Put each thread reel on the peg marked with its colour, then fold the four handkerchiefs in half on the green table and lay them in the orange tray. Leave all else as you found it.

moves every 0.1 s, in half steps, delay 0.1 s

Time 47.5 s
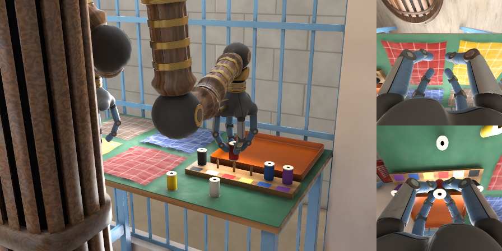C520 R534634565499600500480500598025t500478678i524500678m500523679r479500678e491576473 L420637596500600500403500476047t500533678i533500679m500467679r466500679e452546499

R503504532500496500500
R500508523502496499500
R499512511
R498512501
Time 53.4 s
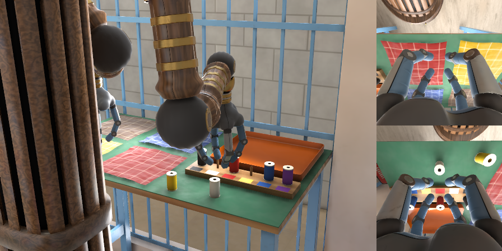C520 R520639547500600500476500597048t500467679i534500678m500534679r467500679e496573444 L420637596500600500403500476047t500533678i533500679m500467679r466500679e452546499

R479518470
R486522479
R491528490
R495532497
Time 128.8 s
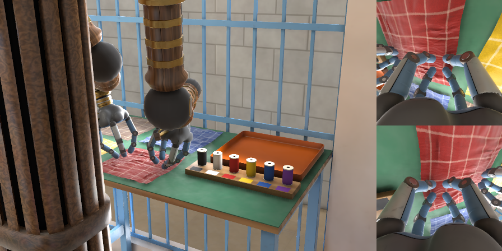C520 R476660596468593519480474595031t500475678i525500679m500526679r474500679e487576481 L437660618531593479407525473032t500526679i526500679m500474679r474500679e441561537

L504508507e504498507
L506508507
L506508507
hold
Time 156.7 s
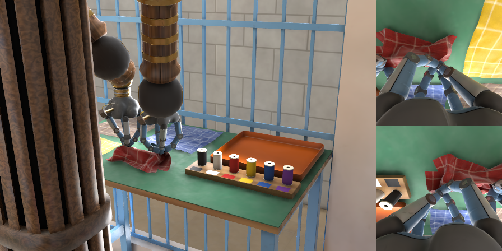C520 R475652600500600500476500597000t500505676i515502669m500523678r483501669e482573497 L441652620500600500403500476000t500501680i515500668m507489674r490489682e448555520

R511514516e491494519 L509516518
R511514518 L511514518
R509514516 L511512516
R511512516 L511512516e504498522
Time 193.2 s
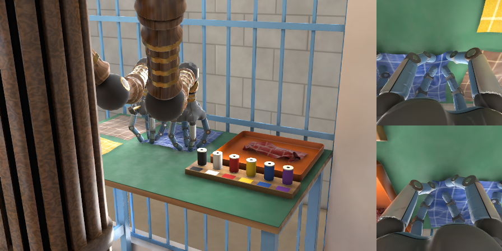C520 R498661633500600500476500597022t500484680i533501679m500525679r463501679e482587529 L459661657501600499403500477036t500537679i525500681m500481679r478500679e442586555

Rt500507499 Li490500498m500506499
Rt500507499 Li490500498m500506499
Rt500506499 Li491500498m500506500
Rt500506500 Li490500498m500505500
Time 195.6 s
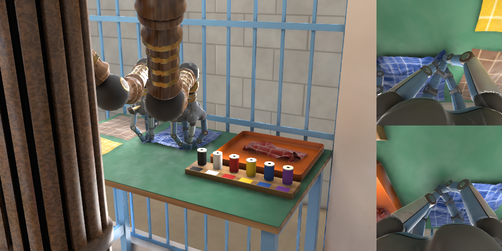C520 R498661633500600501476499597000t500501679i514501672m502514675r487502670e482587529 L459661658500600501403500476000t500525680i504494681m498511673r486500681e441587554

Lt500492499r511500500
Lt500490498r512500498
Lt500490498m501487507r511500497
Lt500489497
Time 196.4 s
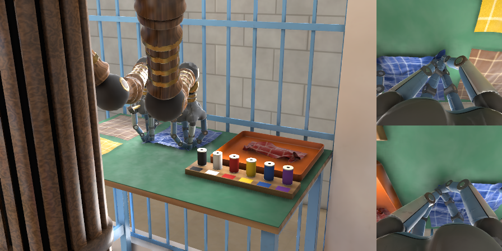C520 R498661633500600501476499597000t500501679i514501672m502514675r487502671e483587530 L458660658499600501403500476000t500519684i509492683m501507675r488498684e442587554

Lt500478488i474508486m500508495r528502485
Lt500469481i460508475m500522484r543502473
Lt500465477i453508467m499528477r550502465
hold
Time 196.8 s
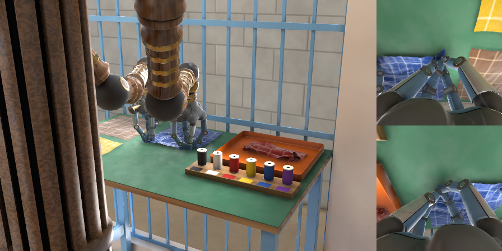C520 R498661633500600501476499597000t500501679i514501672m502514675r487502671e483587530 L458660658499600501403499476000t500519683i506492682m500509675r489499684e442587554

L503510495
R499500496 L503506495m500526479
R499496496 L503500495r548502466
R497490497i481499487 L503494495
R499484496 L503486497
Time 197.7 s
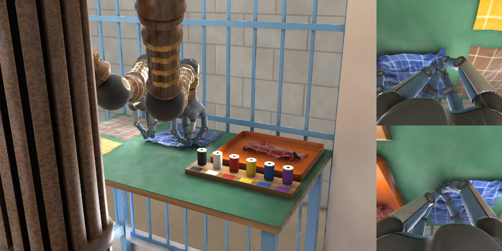C520 R499656634500600500476500597000t500500679i514501672m502514675r487502671e483587530 L459656658500600500403500476000t500519683i504491681m500510674r491496683e443586555

R505480505 L505480505t500469481i470509474m500514482r534504471
R502486501 L502488501i471509474
Lt500467479i469509471m500516479r536504468
Lt500475485i477511482m500508489r527505479
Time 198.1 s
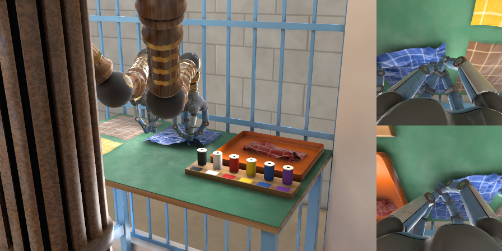C520 R500652635500600500476500597000t500500679i514501672m502514675r487502671e483586531 L460652660500600500403500476000t500517682i504489678m500508672r492494681e444585556

R499500498 Lt500483491i486512490m500500497r517506488
Lt500490495i496512497m500492503r508507495
Lt500494496i499505498m500488505r504505496
Lt500508499i512504500m500474508r490505499
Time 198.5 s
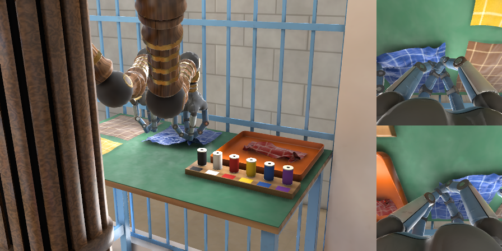C520 R499652635500600500476500597000t500500679i514501672m502514675r487502671e483586532 L460652660500600500403500476000t500516681i509491679m500505670r490493680e444585556

Lt500521500i527505501m500461508r475504502
L501498496t500523501i527506501m499459508r474504501
Lt500518499i522507500m500470503r478504499
Lm500485501r488503498
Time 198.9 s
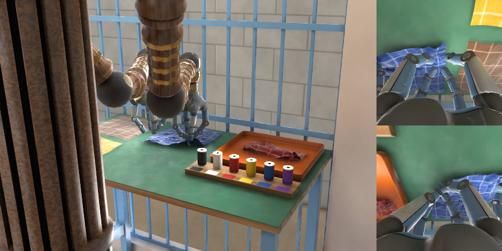C520 R499652635500600500476500597000t500500679i514501672m502514675r487502671e483586532 L460652659500600500403500476049t500537681i533496679m500468677r467498680e444585556

L499500498t500503499
Li501501500m500499501r498500500
Lt500499500
L503498497t500499499
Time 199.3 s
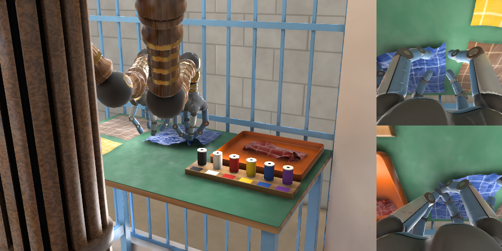C520 R499653635500600500476500597000t500500679i514501672m502514675r487502671e483586532 L460652659500600500403500476064t500542680i541500679m500459678r459500679e444585556

L503500495t500499499r501500500
L503500495m500501500
L503500495t500499500
L503500495
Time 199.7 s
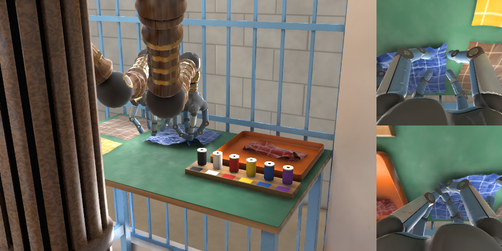C520 R499653635500600500476500597000t500500679i514501672m502514675r487502671e483586532 L461653659500600500403500476062t500541679i540500679m500459679r460500679e444585556

L503500495
L503500495
L503500497
L503500497e509494504
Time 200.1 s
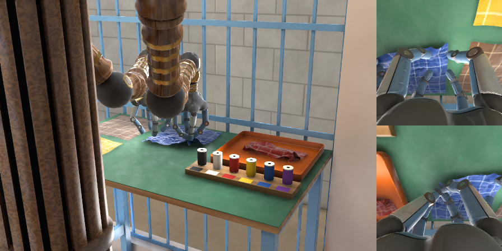C520 R499653635500600500476500597000t500500679i514501672m502514675r487502671e483586532 L462653659500600500403500476060t500540679i540500679m500460679r460500679e444585555

L503500495e511494503
L503498495e505496503
L503498497
L503500495
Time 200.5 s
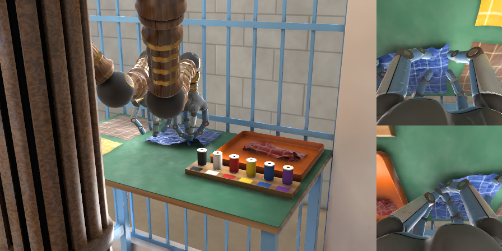C520 R500652635500600500476500597000t500500679i514501672m502514675r487502671e483586532 L462653658500600500403500476060t500540679i540500679m500460679r460500679e445584555

L503500495
L503500497
L503500497
L503500495
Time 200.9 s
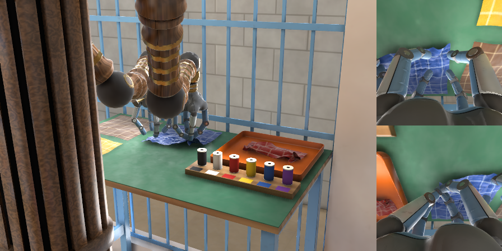C520 R499653635500600500476500597000t500500679i514501672m502514675r487502671e483586532 L463654658500600500403500476060t500540679i540500679m500460679r460500679e445584555

L503502495
L501506496
L501510498
L499516498
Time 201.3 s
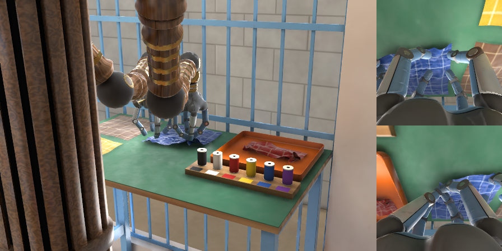C520 R499653635500600500476500597000t500500679i514501672m502514675r487502671e483586532 L464655657500600500403500476060t500540679i540500679m500460679r460500679e445585554

L499518498
L499518496
L499516498
L499512498
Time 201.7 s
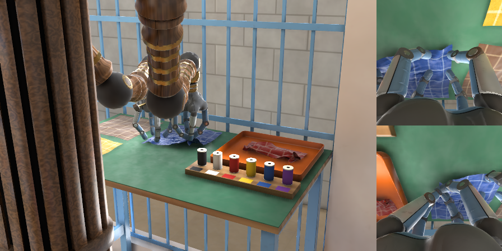C520 R499653635500600500476500597000t500500679i514501672m502514675r487502671e483586532 L464659657500600500403500476060t500540679i540500679m500460679r460500679e443585555

L499510498
L499508496
hold
hold
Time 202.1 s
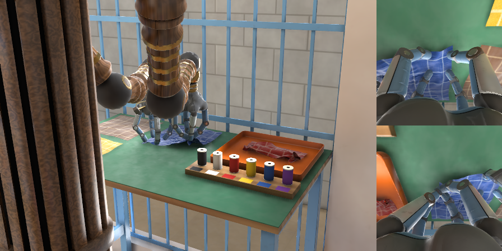C520 R499652635500600500476500597000t500500679i514501672m502514675r487502671e483586532 L464661657500600500403500476060t500540679i540500679m500460679r460500679e443586555

L499504498t500498500i497500500m500502500r502500500
R499498498 Lt500495500i495500500m500504500r505500500
Li495500500
L501504498t500500499i495500500m500505500r505501500
Lt500502500i495500500m500505500r501501500
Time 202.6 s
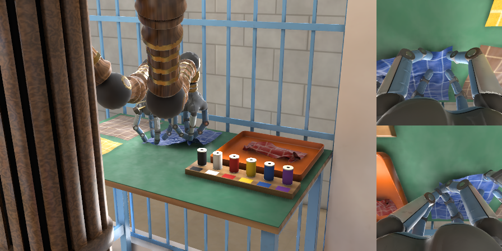C520 R499652635500600500476500597000t500500679i514501672m502514675r487502671e483586532 L463661658500600500403500476054t500537679i535500679m500463679r462499679e443586555

Lt500502500i495500500m500505500
Li494500500m500505500
Li494500499m500505500
Li493500499m500505500
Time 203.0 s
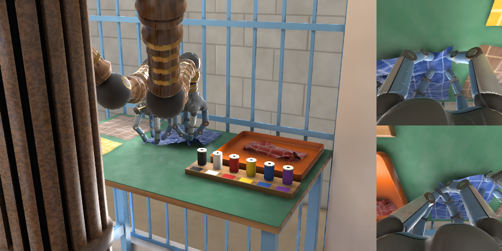C520 R499652635500600500476500597000t500500679i514501672m502514675r487502671e483586532 L464661657500600500403500476050t500539679i532500680m500469679r461500679e443586555

Li494500499m500505500
Li495500500m500505500r501500500
Li495500500m500506500
Li495500500m500501500
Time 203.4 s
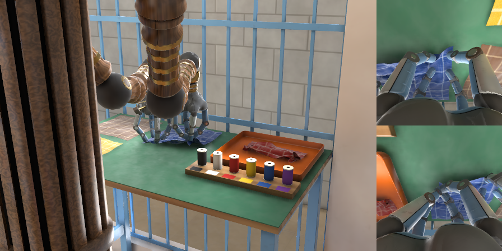C520 R499653635500600500476500597000t500500679i514501672m502514675r487502671e483586532 L464661658500600501403501476047t500539679i525500679m500472679r461501679e443586555

Li495500500
Li495500500
Li494500500
Lt500491497i487500493m501514494r514500495
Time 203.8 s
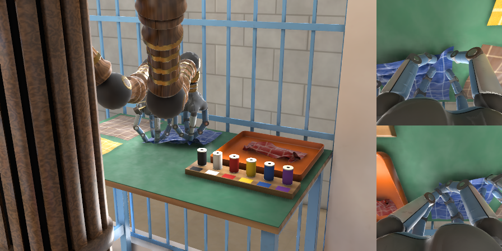C520 R499652635500600500476500597000t500500679i514501672m502514675r487502671e483586532 L464661657501600500403501476046t500539679i521500680m499473679r462500679e443586555

Lt500482492i475500484m501527485r527500488
Lt500476488i467501476m500535478r535500481
Lt500482491i476500482m501525483r525500486
Lt500491496i480495486m504520487r513499493
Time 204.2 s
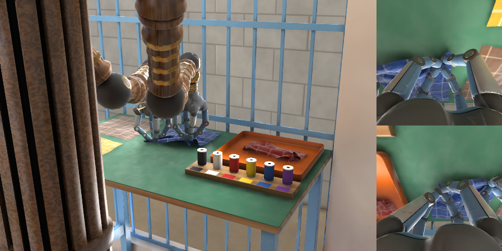C520 R499653635500600500476500597000t500500679i514501672m502514675r487502671e483586532 L464662658500600500403500476010t500520671i505505671m495490671r488502667e443586555

Lt500492497i480495486m505520487r508497497
Lt500492496i479496486m505521486r508497496
Lt500491496i478496485m505522486r509497495
Lt500490495m505523485r510497494
Li477496484m505524484
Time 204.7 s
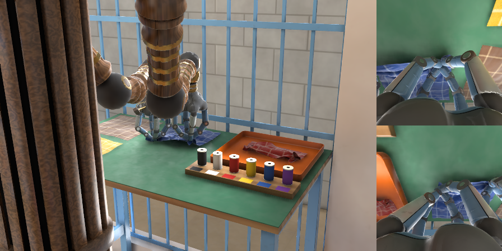C520 R499653635500600500476500597000t500500679i514501672m502514675r487502671e483586532 L464662657500600500403500476009t500519673i504504673m495490674r490503669e443586555

Lt500489494i477496483r511497493
Li476496483m505525483r512497493
hold
L498498499t500488494i476496482
L498496499i475496481m505526481r513497491
L500492500t500489494r514497491
R502496499 L502486499t500489493i475497481m504526482r514496491
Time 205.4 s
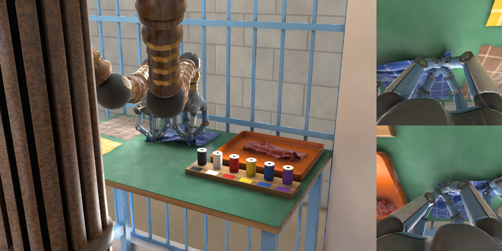C520 R499653635500600500476500597000t500500679i514501672m502514675r487502671e483586532 L464661658500600500403500476006t500517673i503503673m496492674r490504669e443586555

R502496501 L502480501
R503494503 L503476503502500499500e514488506
R504492505502500499500 L505476505t500489494i474497481m504526481r515495491
R506490509504500499500 L506474507502500499500
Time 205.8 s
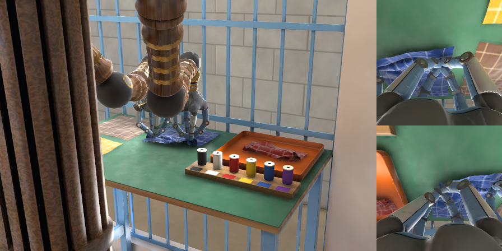C520 R500652636500600500476500597000t500500679i514501672m502514675r487502671e483585533 L464657659501600501403501476005t500517673i503503674m496492674r490505669e445584555

R509488510503500497500 L506472509503500497500t500488493i474497480
R509486512503500497500 L507472511503500497500t500487492i473497479m504527480r516495490
R508486514505500496500 L507476511504500499500
R511488516 L508478512506500498500t500506505i503497504m504497504r489495508
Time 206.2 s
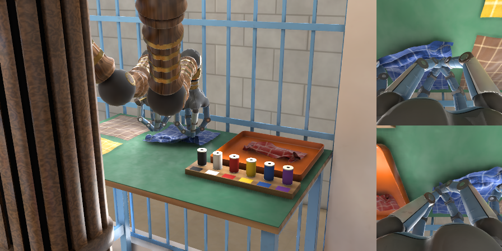C520 R502650639502600503476498597000t500500679i514501672m502513675r487502671e483584534 L466651661502600503403503476005t500517673i503503674m496492675r490505670e447583556

R511488518506500498500 L510480514505500496500m504498504r490495508
R511488518506500498500 L513482517503500497500t500503504i502497503m504500502r492496507
R513490517505500496500 L513484519505500496500t500498502m502505500r499499503
R513490517505500496500 L511488518t500496501i498498500m502506500r503500502
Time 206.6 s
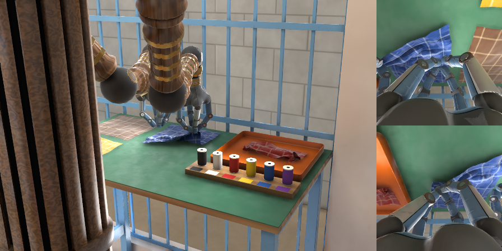C520 R505647644503600507476494597000t500500679i514501672m502513675r487502671e484583536 L469647666504600506403505477014t500522678i508502679m499488679r481500678e448581558

R506492509 L506494509t500495500r504500500
L502496499502500499500t500494500r506500500
R499498498 Lt500494500r506500500
Lt500494499r506500499
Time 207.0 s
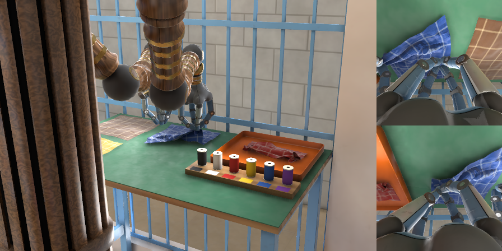C520 R506646646504600508476493597000t500500679i514501672m502513675r487502671e485582537 L470646668505600508403507477007t500516680i509502681m499489682r485500680e448581559

L499498498t500493499m501505497r507500499
Lt500501499i506499498m501496497r498500499
R499500496501500502500 L499500496500498500500t500508499i516499501m500486500r491499499
R496502495 L498500494500496500500t500513500i520500501m500482501r485499499
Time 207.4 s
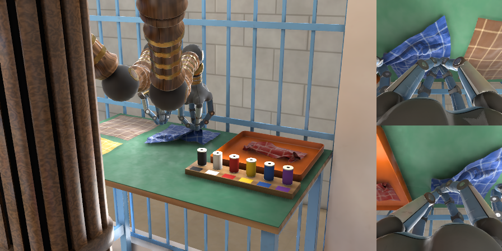C520 R506646646504600508476493597000t500500679i514501672m502513675r487502671e485582537 L470646668505600508403507476009t500515680i511500679m500486680r487500679e448581559

R494502493499500504500 L498500492498496501500t500516499i518500499m500483499r482500500
R492502492500500506500 L497502490498494501500t500516499i516500498m500484498r481500500
R490504492500500506500 L497504488498492501500t500515499i515500499m500486498r483500500
R489506491500500506500 L495504489498492501500
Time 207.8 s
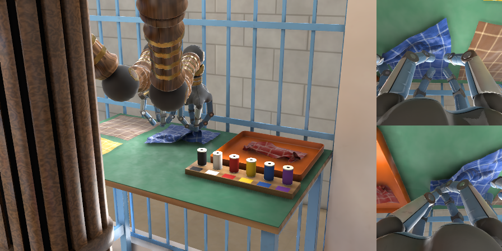C520 R504647645501600508476492597000t500500679i514501672m502513675r487502671e485583536 L469647666505600507404506472048t500534679i533500679m500466679r467500678e448581558

R489506491500500506500 L495502489499492502500m500494500
R489506491500500506500 L497502488499492502500
R489506491500500508500 L497502488498492501500
R491506490500500508500 L495504489498492501500
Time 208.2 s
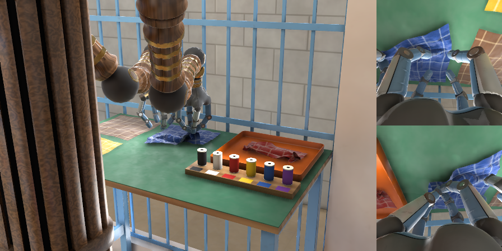C520 R502649644496600508476491597000t500500679i514501672m502513675r487502671e484584535 L469648664503600506406505466063t500541679i541500679m500458679r459500679e448581557

R491506490500500506500 L497504488498492501500
R489506491500500506500 L497504488498492501500
R490504492500500506500 L495504491496492501500
R494502493499498504500 L495502491496492501500
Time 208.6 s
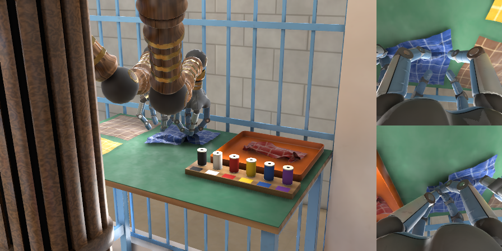C520 R499651642490599508477490597000t500500679i514501672m502513675r487502671e484585534 L468650662502600504408504460063t500541679i541500679m500458679r459500679e448582556

R496502495499498504500 L497502488498492501500
R496500495 L496504486498494501500
R499498496 L495504489499492502500
L495504489499492502500
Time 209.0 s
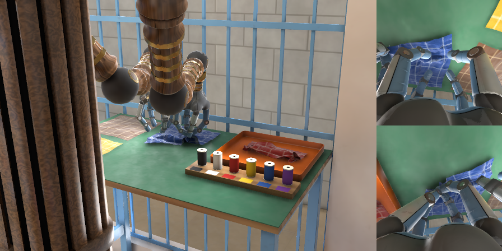C520 R498651641488599507476490597000t500500679i514501672m502513675r487502671e485585534 L467651660501600502411502455063t500541679i541500679m500458679r459500679e448582555

L497504488498492501500
L497502488498492501500
L497502490498494501500
L498502492498496501500
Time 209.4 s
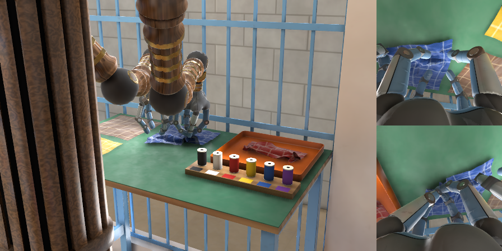C520 R499651641488599507476490597000t500500679i514501672m502513675r487502671e485585534 L466652658500600501414501449063t500541679i541500679m500458679r459500679e448582554

L498500494498496501500
hold
hold
L497504497t500498500i497500500m500502500r502500500
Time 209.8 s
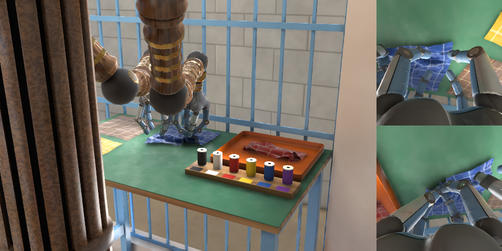C520 R499651641488599507476490597000t500500679i514501672m502513675r487502671e485585534 L466652657500600500415500447063t500541679i541500679m500458679r459500679e449582554

L496508495i496500499m500504499
L496512495t500490496i485500494m500515494r514500495e502498501
L496514493t500497500i498500500m500503500r503500500e502498501
L494516493t500494498i490500497m500509497r510500497
